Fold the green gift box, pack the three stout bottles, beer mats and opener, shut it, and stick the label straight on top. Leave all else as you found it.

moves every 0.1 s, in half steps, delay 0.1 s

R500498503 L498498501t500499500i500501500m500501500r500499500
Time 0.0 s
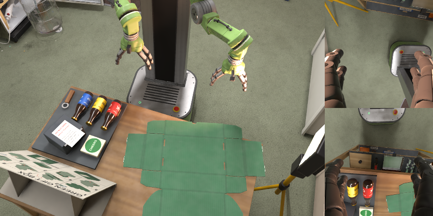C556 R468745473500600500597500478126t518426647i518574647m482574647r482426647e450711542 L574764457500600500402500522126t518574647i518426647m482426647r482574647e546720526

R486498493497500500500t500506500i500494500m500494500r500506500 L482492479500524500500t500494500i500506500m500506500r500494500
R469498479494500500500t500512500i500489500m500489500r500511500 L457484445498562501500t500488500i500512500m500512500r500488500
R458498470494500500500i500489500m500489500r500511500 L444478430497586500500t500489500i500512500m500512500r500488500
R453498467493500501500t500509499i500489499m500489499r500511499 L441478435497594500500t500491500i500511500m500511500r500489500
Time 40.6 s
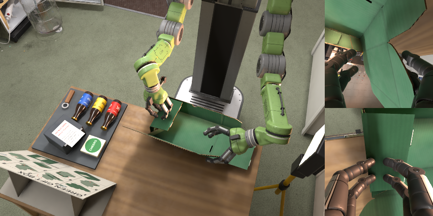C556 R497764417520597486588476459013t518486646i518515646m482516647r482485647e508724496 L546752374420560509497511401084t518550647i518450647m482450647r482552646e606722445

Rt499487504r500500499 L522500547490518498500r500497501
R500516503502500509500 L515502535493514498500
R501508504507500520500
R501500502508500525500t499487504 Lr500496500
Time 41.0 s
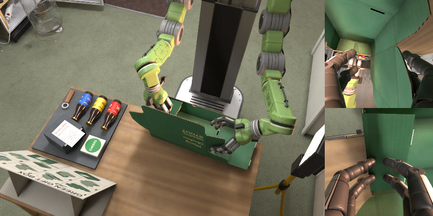C556 R497764417517598487588479458014t518486647i518515646m482515647r482484646e509724496 L550752382422561513488505401084t518551647i518450647m482450647r482551647e607725449

R500498503508500525500t500490502i500502501m500501500 L498500501
R498496504508500522500t500491501i500505502m500504500r500498500
R500498506507500520500t500496500m500503500r500500501
R500498506507500518500t501504498i500508502m500504500r500497500 L500496506500500500500
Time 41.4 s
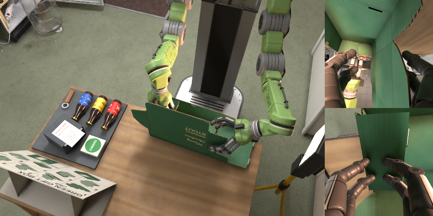C556 R497763417501600495590497457024t518474650i518514645m482516647r482484646e512721494 L550752381422561514487506401084t518550647i518450647m482450647r482548647e607725449

R498498504507500518500t501508497m500502500 Lr500501500
R498498504506500513500t501505498i500511502m500504500r500495500
R495500504t500503498i500508501m500501500r500498500
R495504504500500503500t500497499i500512501m500505500r500495500
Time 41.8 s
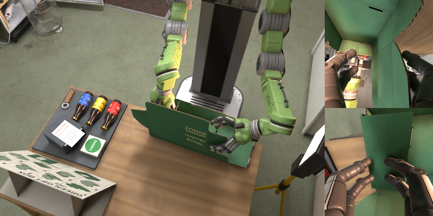C556 R496763418489599500590510457025t519479647i518520647m482520646r482481646e514719492 L550752382422561514487506401084t518550647i518450647m482450647r482549647e607725449

R495504504500500503500t500500499i500508501m500501500r500499500e500498500 Lr500501500
R497504505t500495500i500512501m500506500r500494500e500496500
R497504505m500504500e500498503 Le500504497
R494508505494500490500
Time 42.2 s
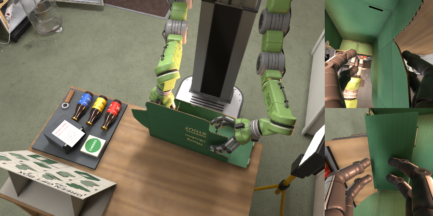C556 R496763418487599501590512457032t519478646i518526647m482522647r482478646e514719492 L550752382422561514487506401084t518550647i518450647m482450647r482550647e607724449

R494512505485500471500
R492514507480498459500i500504501
R492518507478498456500i500502501
R495512504484500469500i500500501
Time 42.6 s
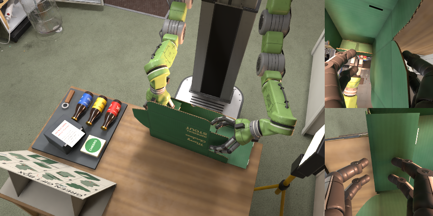C556 R495766419510599491590487458041t519474646i518532647m482526647r482474647e509724497 L550752382422561514487506401084t518550647i518450647m482450647r482550647e607725449

R498506504491500487500i500499500
R501502502497500497500i500498500 L501500502
Ri500497500
Ri500497500
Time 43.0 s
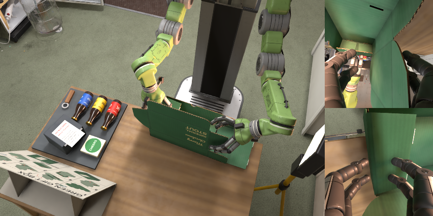C556 R495767419520597485588476459040t519474646i518531647m482526647r482474647e508725498 L550752382422561514487506401084t518550647i518450647m482450647r482550647e607725449

Ri500496500
Ri500496500
Ri500496500 L500496506
Ri500496500
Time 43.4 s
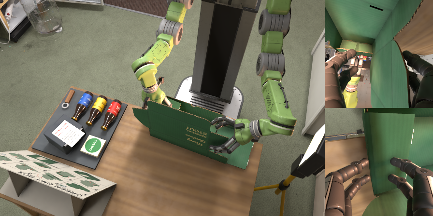C556 R495767419520597485588476459038t519474646i518529647m482526647r482474647e508725498 L550752382422561514487506401084t518550647i518450647m482450647r482550647e607725449

Ri500496500
hold
Ri500496500
R497504503500500503500i500495500m500498500r500502500
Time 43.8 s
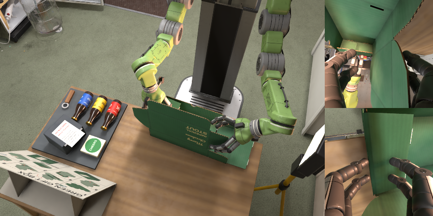C556 R495767419520597485588476459037t519474647i518527647m482526647r482474647e508725498 L550752382422561514487506401084t518550647i518450647m482450647r482550647e607725450

R497514505502498509500t500510497i500485495m500486496r500514496
R499524508503496516500t500520493i500471488m500472489r500528489
R502532509504496520500t500529487i500458478m500462480r500539480
R502534506504498520500t500519492i500470486m500474487r500528487
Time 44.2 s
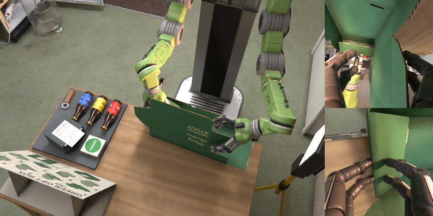C556 R494770419511599487590485460010t519486642i518512642m482511642r482487642e510726499 L550752382422561514487506401084t518550647i518450647m482450647r482550647e607725449

R507540505507500520500t500507498i500489497m500488496r500514495
R508546503509500519500t500506498i500488495m500487495r500514495
R505548506508500512500t500512495i500481491m500480490r500521490
R499542508t500515493i500480490r500524489
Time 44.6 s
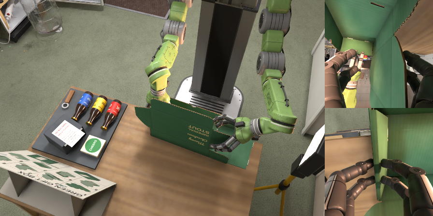C556 R495772419499599490591497459009t519485643i518510641m482510641r482486642e512726498 L550751383422561514487506401084t518550647i518450647m482450647r482550647e607725449

R495536510504500502500i500479489m500479489r500526487
R494536511t500517492i500478489m500478488r500527486
R491536511t500518492i500477489m500476488r500528486
R491536511t500518491i500475487m500475486r500528485
